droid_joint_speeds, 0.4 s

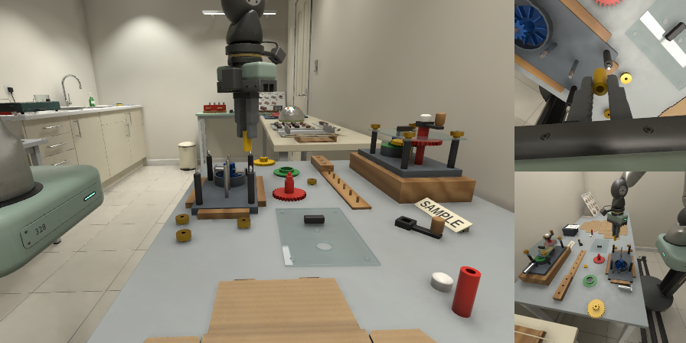R joints 5 17 23 116 -9 49 -21, 462 112 961, 0 0 -100, 70 -71 0, 16. Torso joints 491. Base. Camera 451 -409 1029, 5 96 -28, 100 -6 -1

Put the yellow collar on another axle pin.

[-0.33, 0.00, 0.08, 0.15, -0.05, -0.14, 0.46, 1.00, 0.000, 0.000, 0.000, 0.000]
